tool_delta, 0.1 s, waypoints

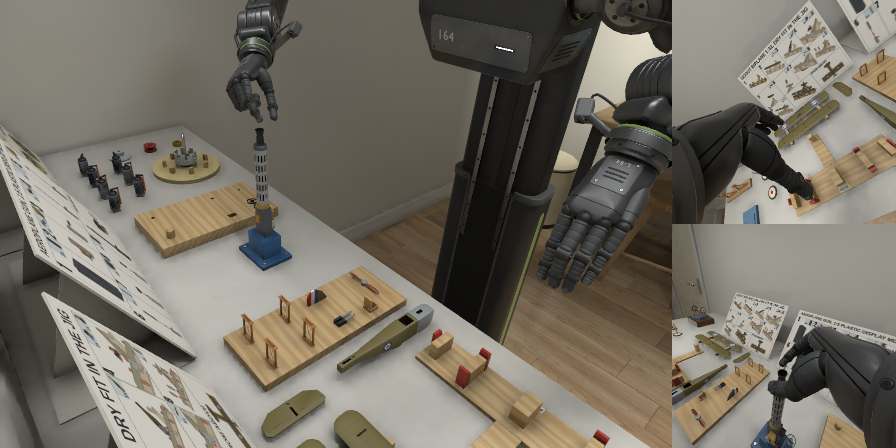R -109 296 794, 41 78 -48, -55 -21 -81, 14, tips 13 21 105, 12 58 106, 6 36 63, -9 34 56, -18 33 50. L 272 307 426, 0 100 0, 73 0 68, 81, tips 13 10 103, 18 -89 104, 3 -90 105, -11 -90 102, -24 -88 86. Base. Camera 1384, 2 54 84, 100 -4 0

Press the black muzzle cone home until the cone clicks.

R497499504510513521501t499499500i500500500m500500499r500500499l501499499 L500500500 B500500500
